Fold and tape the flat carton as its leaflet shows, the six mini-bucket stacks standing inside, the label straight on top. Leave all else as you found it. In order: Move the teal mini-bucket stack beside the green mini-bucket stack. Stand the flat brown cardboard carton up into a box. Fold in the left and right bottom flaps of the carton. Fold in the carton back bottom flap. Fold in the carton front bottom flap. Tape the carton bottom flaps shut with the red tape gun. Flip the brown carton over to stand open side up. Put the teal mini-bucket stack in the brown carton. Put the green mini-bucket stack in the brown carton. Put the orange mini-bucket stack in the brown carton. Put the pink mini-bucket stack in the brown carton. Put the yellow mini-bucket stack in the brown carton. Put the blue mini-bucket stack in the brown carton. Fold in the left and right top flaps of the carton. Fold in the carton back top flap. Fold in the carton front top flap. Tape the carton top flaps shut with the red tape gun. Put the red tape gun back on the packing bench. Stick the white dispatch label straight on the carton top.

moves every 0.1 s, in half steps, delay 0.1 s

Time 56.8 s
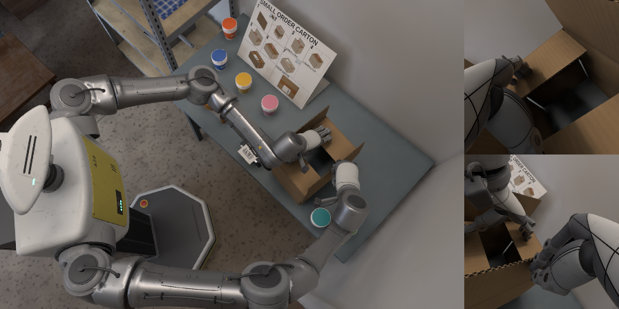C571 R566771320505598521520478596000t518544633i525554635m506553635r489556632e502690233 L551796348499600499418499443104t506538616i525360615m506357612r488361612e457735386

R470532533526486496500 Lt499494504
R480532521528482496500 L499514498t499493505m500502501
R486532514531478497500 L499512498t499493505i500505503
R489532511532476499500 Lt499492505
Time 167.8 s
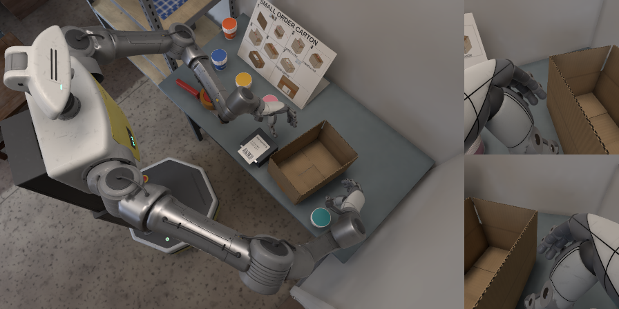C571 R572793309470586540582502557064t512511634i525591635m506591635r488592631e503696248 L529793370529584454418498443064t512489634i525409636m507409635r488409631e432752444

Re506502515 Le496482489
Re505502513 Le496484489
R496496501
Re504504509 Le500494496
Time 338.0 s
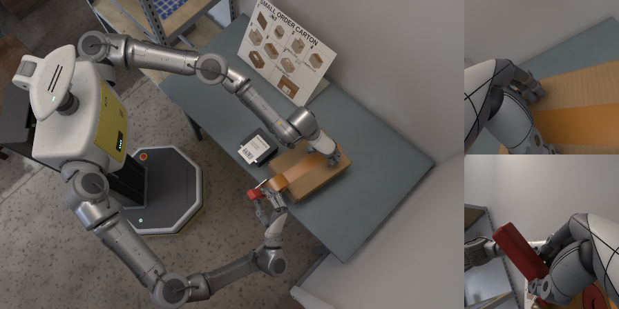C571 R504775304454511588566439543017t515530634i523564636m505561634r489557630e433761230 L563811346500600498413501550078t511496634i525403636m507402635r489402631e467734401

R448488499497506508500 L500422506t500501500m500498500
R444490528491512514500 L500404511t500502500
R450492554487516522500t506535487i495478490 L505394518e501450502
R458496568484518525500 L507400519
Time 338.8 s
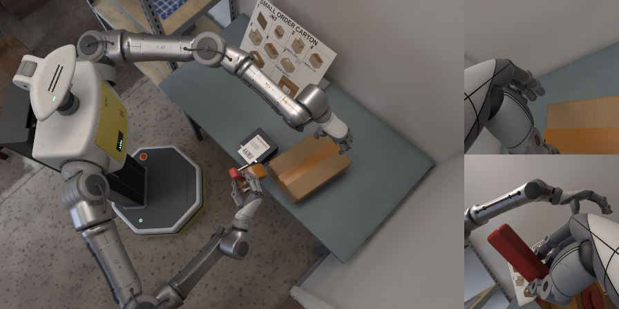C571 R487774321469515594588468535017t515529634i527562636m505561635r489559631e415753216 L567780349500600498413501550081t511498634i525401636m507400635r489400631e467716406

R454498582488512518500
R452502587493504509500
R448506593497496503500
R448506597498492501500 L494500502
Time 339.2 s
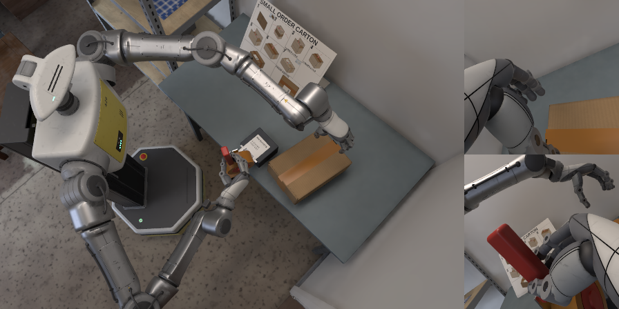C571 R478775339472519594593482531017t515529634i527562636m505561635r489559631e412759217 L567779349500600498413501550081t511498634i525401636m507400635r489400631e467715406

R446506600500490500500
R446506600501490497500
R446508600501490497500
R453508600497490499500
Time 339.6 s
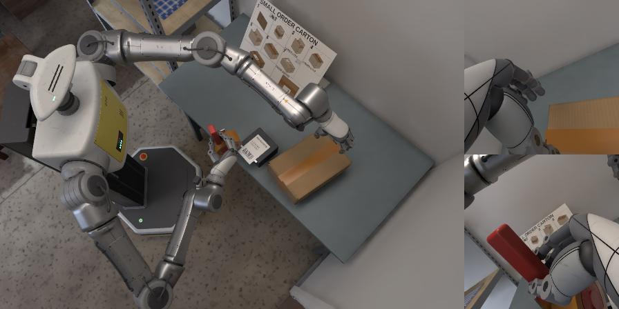C571 R466777359466519592591482537017t515529634i527562636m505561635r489559631e417774226 L567779349500600498413501550081t511498634i525401636m507400635r489400631e467716406

R467506605492488497500
R483506607484486493500
R496508611479486491500
R501506613479486491500t508535487i494478490m500497499r500494497e609468589
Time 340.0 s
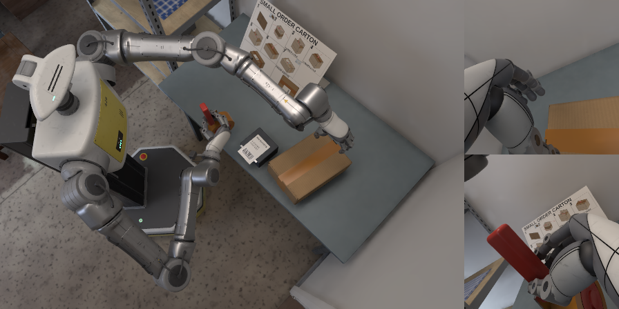C571 R460779381458527587587483547017t515529634i527562636m505561635r489559631e429783241 L567779349500600498413501550081t511498634i525401636m507400635r489400631e467716406

R503506613479486491500t508535487e606458596
R503506613477488490500t509535487e600450603
R501506613477488490500t509535487m500496498e592442610
R501508613479488489500t509535487e581438615
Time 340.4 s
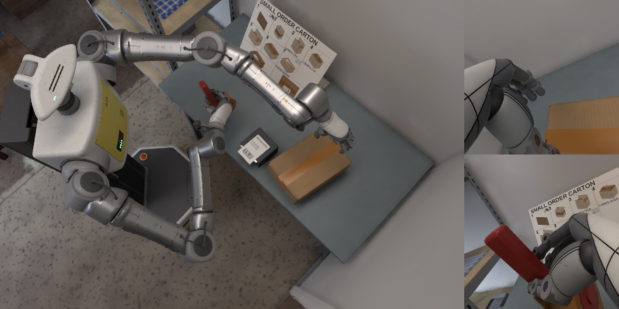C571 R460782405452543577580486558016t515529634i530561635m506562635r489561631e450776262 L567779349500600498413501550081t511498634i525401636m507400635r489400631e467716406

R497512608479488489500t509535487i492479490e568438615
R492518597476490488500t510536487r499492496e552442608
R486526570478496487500t509535487e531464585
R480528542482500486500t509535486r500496498e512488560
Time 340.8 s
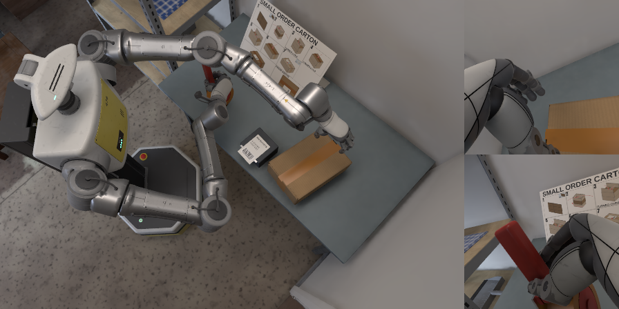C571 R459787426449558564574491567017t515530634i519564636m505562635r489557629e464765286 L567779350500600498413501550081t511498634i525401636m507400635r489400631e467716406

R480522527486500486500t508535487r500498499
R478512526486500486500t508534487i503477491
R472514532481498484500
R464520540476496481500
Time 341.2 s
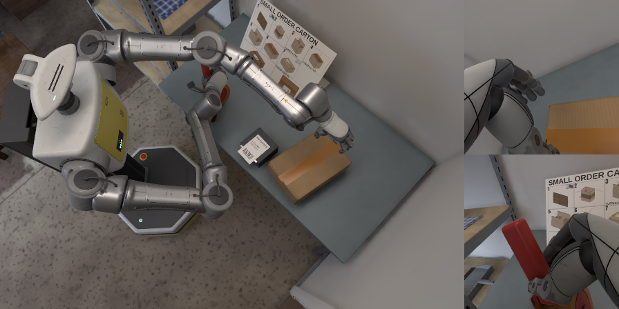C571 R455792432455569557573491568017t515530634i518564636m505562635r488558630e466763297 L567779349500600498413501550081t511498634i525401636m507400635r489400631e467715406

R459526539474494478500i503475489
R460530535474494478500
R463534525476492477500e506454571
R465536520478490476500e502458566
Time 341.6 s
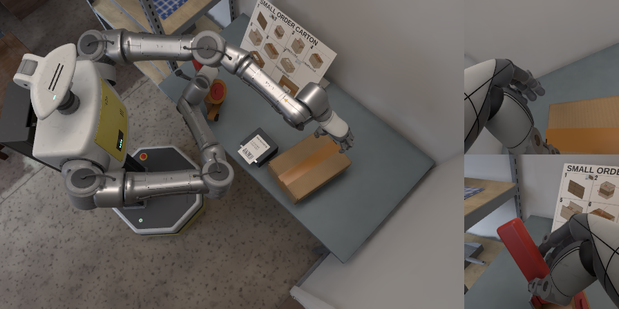C571 R447799440464584540569495572017t515530634i532564636m506563635r488561631e468755313 L566779350500600498413502550081t511498634i525401636m507400635r489400631e467715406

R466538517480488476500e495470564
R465542514481488477500t508534488e490484557
R465544509481488477500t508534488
R465544505482488477500t509534488i488475488r501492497
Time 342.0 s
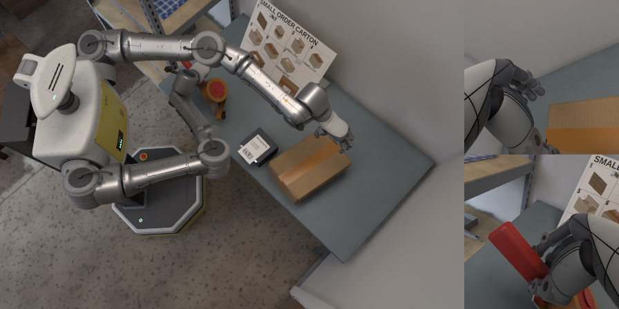C571 R440809442477595522562497579017t515530634i533563636m506563635r488562631e467747327 L567779350500600498413502550081t511498634i525401636m507400635r489400631e467716406

R468546501482488477500t509534488i488475488
R470550499482490477500t509534488
R471554498482490475500t509533488i497475489e474526544
R471554498482492475500t508533487i499476489e469552536
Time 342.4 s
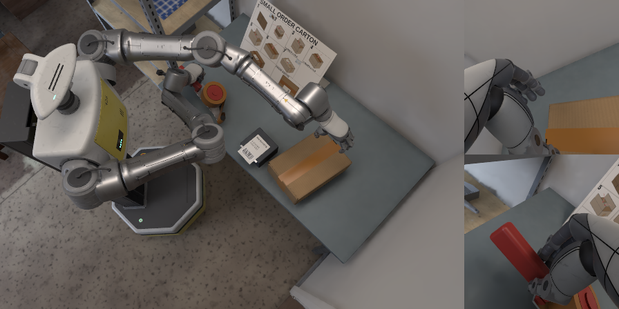C571 R434820442493600506555499584017t515530634i522564636m505563635r489561631e463746340 L567779350500600498413502550081t511498634i525401636m507400635r489400631e467716406

R474554499482494475500t508533487e463568531
R478554500484494474500t508533488i502476490e460572528
R483546500485496478500e461566521
R490534502488500485500t506525492i504482493m501496499r500497498e469550514
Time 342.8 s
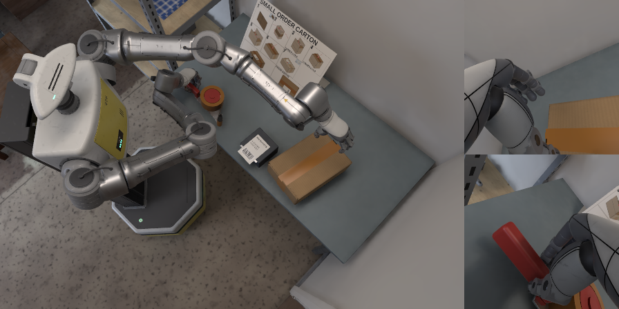C571 R431832442512599492550501586017t515530635i517563635m505562635r489559630e455758347 L566779350500600498413502550081t511498634i525401636m507400635r489400631e467716406

R494518500t502509498i502494498m500499500r500499500e482530505
Rt500501500i499501500m500501500r500502501
Rt500501499i498502500m499502500
Rt500500499i499502500m500502500r500502500
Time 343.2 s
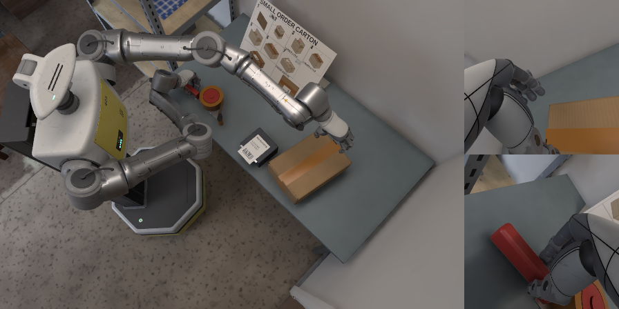C571 R430836442517598488551502586019t515528635i518564635m505563635r489559630e450765350 L566779350500600498413502550081t511498634i525401636m507400635r489400631e467716406

Ri499501500m500502500r500502500
Rt500499500i500504500m500505500r500505500
Rt500497500i501507500m501508500r500510501
Rt499494500i502510500m501509500r500514501
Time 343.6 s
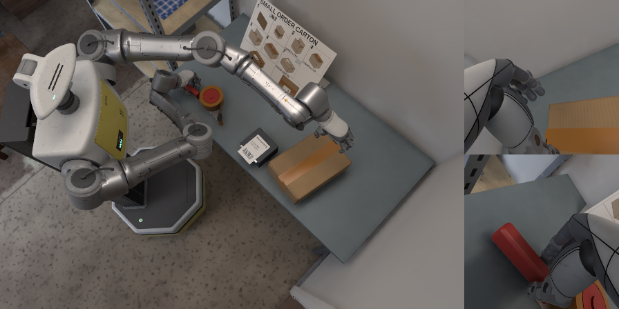C571 R430836442516598488551502586024t515527634i518567635m505566635r489563630e450765350 L567779350500600498413502550081t511498634i525401636m507400635r489400631e467716406

Rt499493499i503511500m501510500r500514501
Rt499492500i503512500m501510500r500514500
Rt499495500i504509500m501509500
Rt500498500i504505500
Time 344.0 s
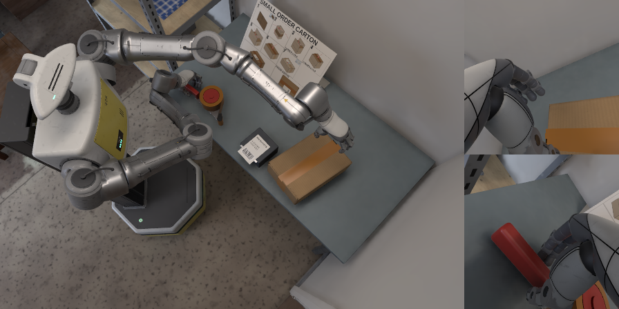C571 R430836442516598488551502586045t513519634i521580635m506579635r489581631e450765349 L567779350500600498413502550081t511498634i525401636m507400635r489400631e467716406

Rr500502500
hold
hold
R499494498
R497466499e505500492
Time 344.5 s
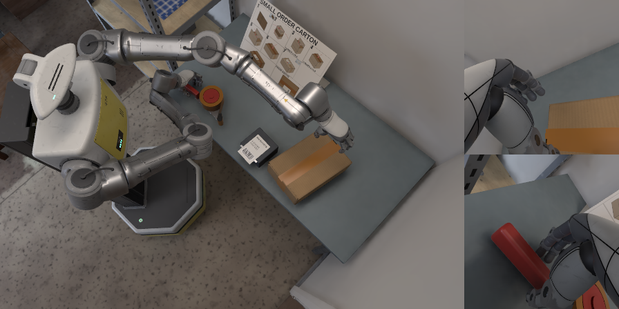C571 R430836442516598488551502586049t513518634i525583635m507583635r489584631e450765349 L567779350500600498413502550081t511498634i525401636m507400635r489400631e467716406

R497434499
R497420499
R499422498e521448505
R499450498e516454507
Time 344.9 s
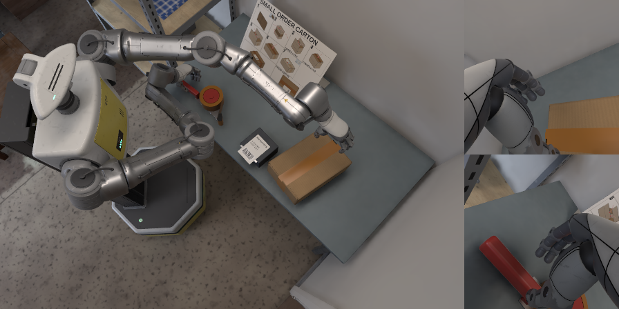C571 R430822442516598489551502586049t513518634i525583635m507583635r489584631e452762349 L567779350500600498413502550081t511498634i525401636m507400635r489400631e467716406

Re507480502
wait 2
R497498499
hold
R497498497 L493496498
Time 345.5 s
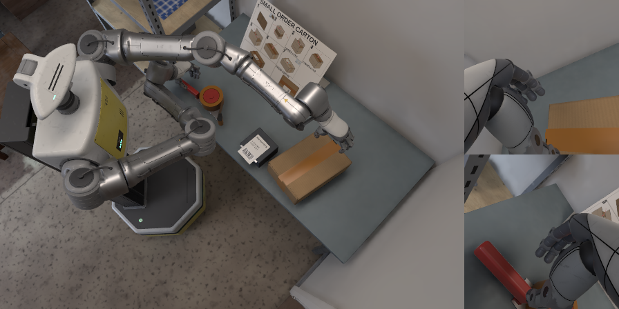C571 R430818442516598488551502586049t513518634i525583635m507583635r489584631e454757350 L567779350500600498413502550081t511498634i525401636m507400635r489400631e467716406

L490496497
R497498497
hold
hold
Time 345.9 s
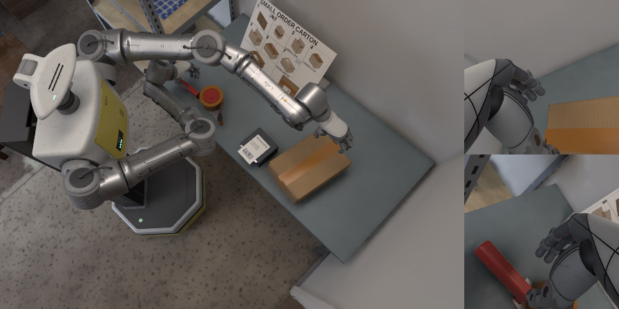C571 R430818442516598488551502586049t513518634i525583635m507583635r489584631e454757350 L566779349501600498413502550081t511498634i525401636m507400635r489400631e467715406

R504494488497494497500t500502500i500499500m500499500r500499500
R510492477492486495500t501505500i500495500m500496500r500495500
R516488464486478492500
R521484453484474491500t501504500i500495500m500496500r500495500
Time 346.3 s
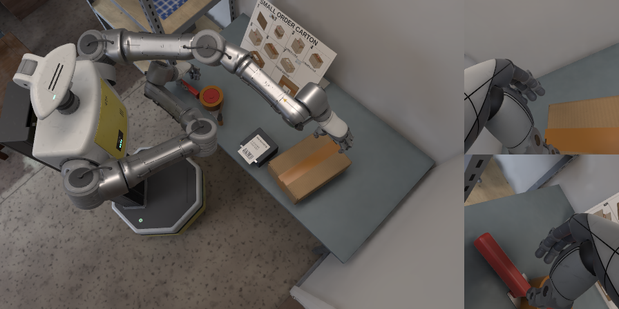C571 R431817438520597486544504589044t514521634i525581635m507581635r489581631e456755348 L566779350501600498413502550081t511498634i525401636m507400635r489400631e467715406

R523482448481470490500t501503500i500495500m500496500r500495500 L495498498
R523482448481470490500t500503500i500495500m500496500r500495500
R523482448481470490500t500503500m500496500
R523482448481470490500t500503500e525440469
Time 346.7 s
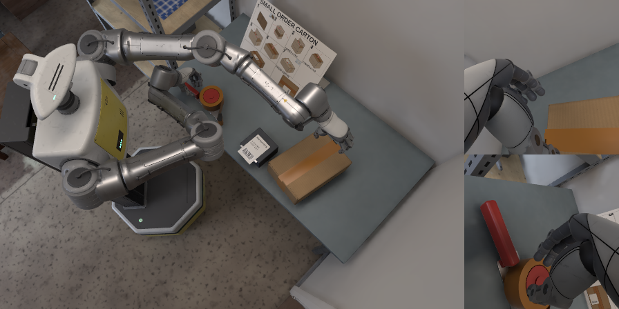C571 R437814427531593479525513596035t514525634i525575635m506576635r489575631e462746342 L566779349500600498413502550081t511498634i525401636m507400635r489400631e467715406

R523482448480470488500t500505499i500497499m500499500e521442471
R523484448480472488500t500499500i501500500e518444469
R523484448481472490500t499500500i500499500e517448466
R522484446479470491500t500506499i499497500m500498500
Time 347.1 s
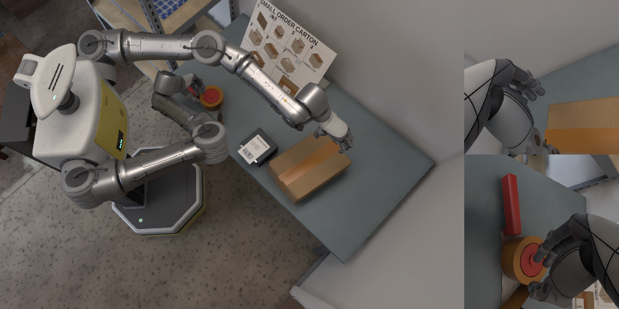C571 R443810416544586475504525597030t515527634i525573635m506574635r489574631e466733336 L566779349500600498413502550081t511498634i525401636m507400635r489400631e467715406

R522482446479470491500t500500501i500501500m500499500
R523484448481472490500t500502500i500499500
R523484448481472490500t499497501i500503501
R523484448481472490500i500501500
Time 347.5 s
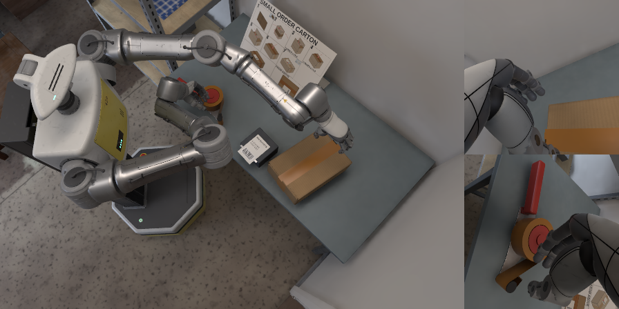C571 R449807405556579475486539591028t515529634i525572635m506573635r489574631e469723329 L566779349500600498413502550081t511498634i525401636m507400635r489400631e467715406

R521488449481470490500
R522490451481470490500
R520496452481470490500
R519500454483470489500
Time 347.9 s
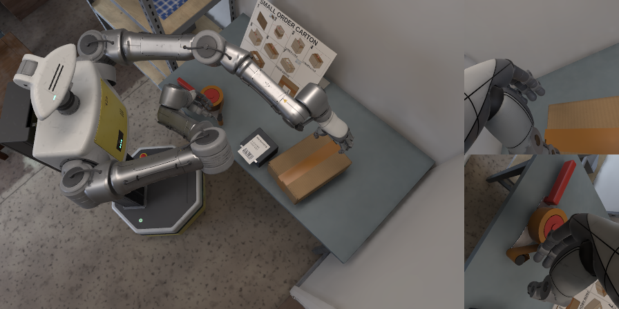C571 R455804394568571479470552580029t515528634i525573635m506573635r489574631e470713322 L566779349500600498413502550081t511498634i525401636m507400635r489400631e467715406

R517504455485470489500
R518508457487468488500e502478471
R518510457487468488500
R516510457486468491500
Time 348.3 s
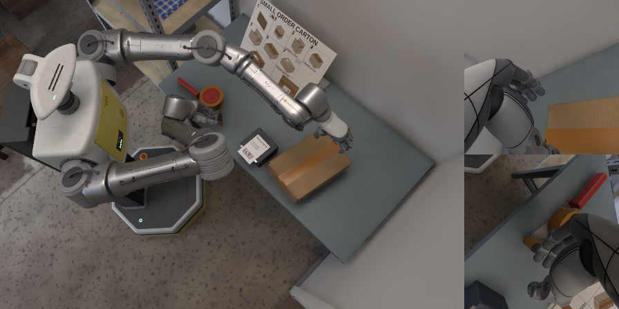C571 R459805385577563490457563565029t515528634i525573635m506573635r489574631e470707316 L566779349500600498413502550081t511498634i525401636m507400635r489400631e467715406

R518510457486468491500
R518510459487470488500
R518510459487470488500
R516510457487468488500
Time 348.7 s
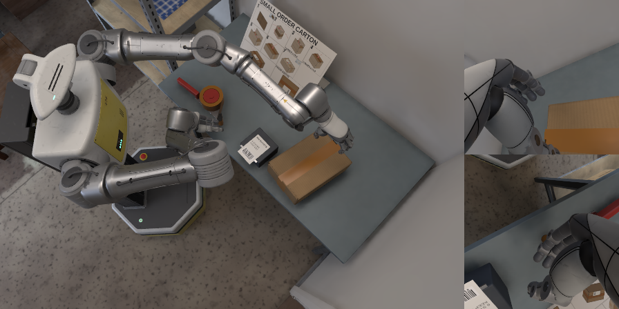C571 R464807377583555503450573547029t515528634i525573635m506573635r489574631e470704310 L566779349500600498413502550081t511498634i525401636m507400635r489400631e467715406

R516510457486468491500
R518510459486468491500
R520510458487468488500
R520510458487468488500
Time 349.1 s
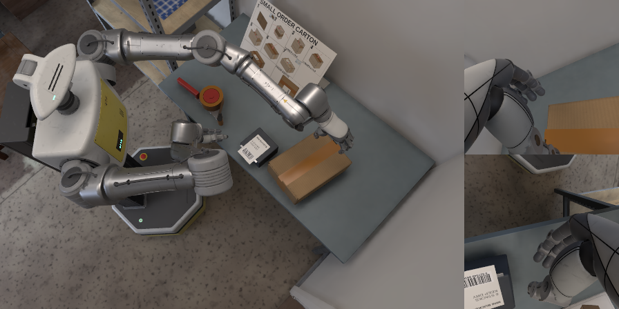C571 R468809368585550519447581526029t515528634i525573635m506573635r489574631e470702304 L566779349501600498413502550081t511498634i525401636m507400635r489400631e467715406

R519510456485468489500
R518510459485470489500
R518508459487470490500
R518508459487468490500e495496459
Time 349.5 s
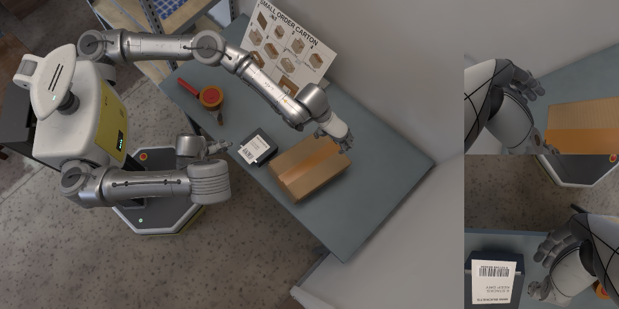C571 R473812360583545534450587506029t515528634i525573635m506573635r489574631e470700298 L566779349500600498413502550081t511498634i525401636m507400635r489400631e467715406

R520510458487468488500e497502448
R520510458487468488500e495512442
R523508459485468489500e492510441
R521508460486470491500e490510442
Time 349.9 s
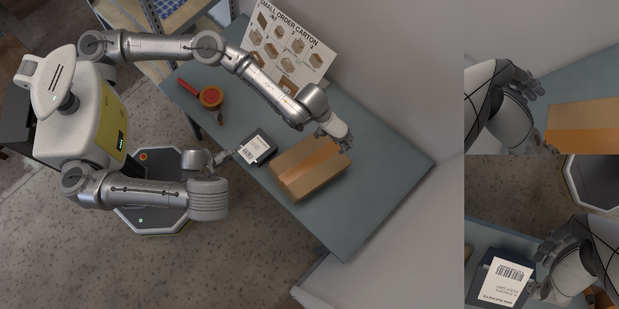C571 R477814351576542549459590486029t515528634i525573635m506573635r489574631e469700287 L566779349501600498413502550081t511498634i525401636m507400635r489400631e467715406

R516506468490476491500e492508456
R511504479493482492500e494506468
R505502490
R499500498497498499500
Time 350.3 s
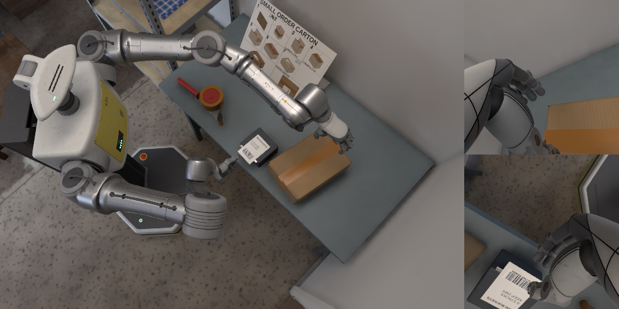C571 R481815345569542559468591473030t515528634i525573635m506573635r489574631e467702277 L566779349500600498413502550081t511498634i525401636m507400635r489400631e467715406

hold
R499498503500500500500
R498498501
R499500503
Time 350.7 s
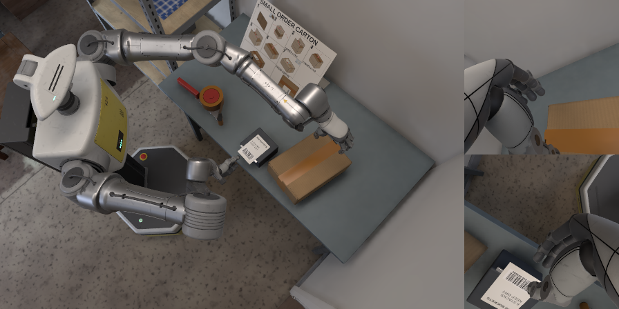C571 R481815345569542559468591473030t515528634i525573635m506573635r489574631e467702277 L566779349500600498413502550081t511498634i525401636m507400635r489400631e467715406

R505512509e505522496
R515526516e507544491
R524536523e508560488
R529538525e508562493
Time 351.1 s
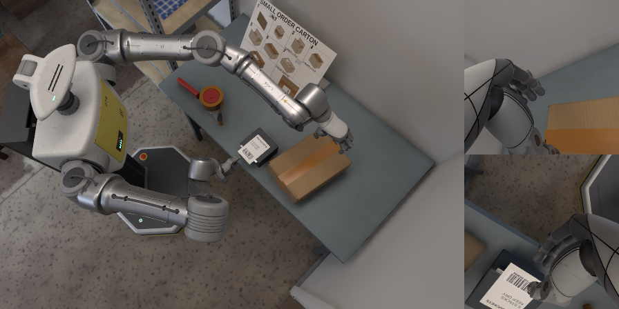C571 R483820347569542559468591473030t515528634i525573635m506573635r489574631e468706276 L566779349501600498413502550081t511498634i525401636m507400635r489400631e467715406

R526524524e506544498
R521508522e503526503
R515500516e502512499
R509498512e501508497
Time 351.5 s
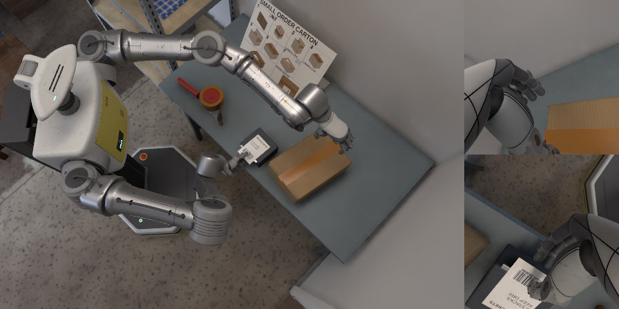C571 R489824352569542559468591473030t515528634i525573635m506573635r489574631e469716275 L566779349500600498413502550081t511498634i525401636m507400635r489400631e467715406

hold
hold
hold
Rt501504500i500497500m500497500r500497500
Rt501505500i500496500m500496500r500496500
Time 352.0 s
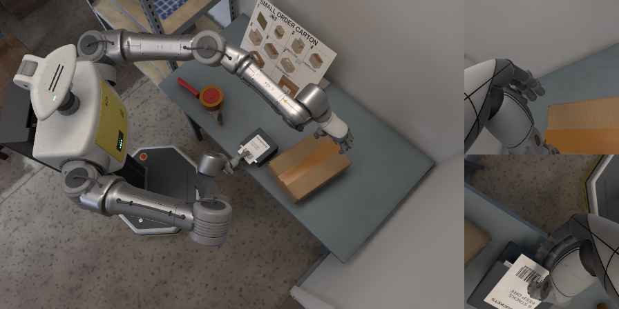C571 R490824353569542559468591473029t515528634i525573635m506573635r489574631e469717275 L566779349500600498413501550081t511498634i525401636m507400635r489400631e467715406

Rt501505500i500496500m500496500r500496500
Rt501505500i500496500m500496500r500496500
Rt501504500i500496500m500496500r500496500
Rt501504500i500496500m500496500r500496500
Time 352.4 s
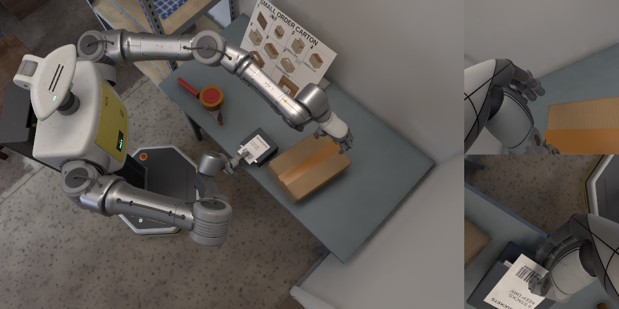C571 R490824353569542559468591473018t516534634i525568635m506568635r489569631e469717275 L566779349500600498413501550081t511498634i525401636m507400635r489400631e467715406

Rt501504500i500496500m500496500r500496500
Rt501504500i500496500m500496500r500496500
Rt501504500i500495500m500496500r500496500
Rt501504500i500495500m500496500r500496500
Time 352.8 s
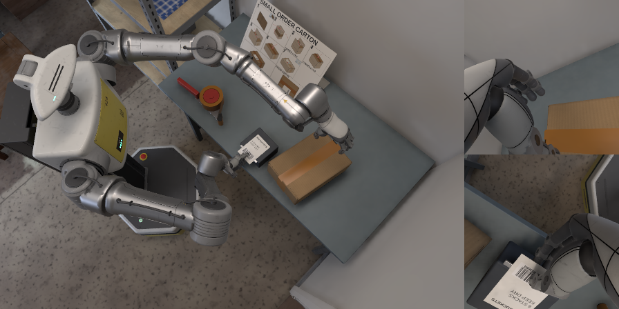C571 R490824353569542559468591473008t517539634i525563635m506563635r489564631e469717275 L566779349500600498413501550081t511498634i525401636m507400635r489400631e467715406

Rt501504500i500495500m500496500r500496500
Rt501504500i500495500m500496500r500495500
Rt501504500i500495500m500495500r500495500
Rt500501500i500499500m500501500r500495500
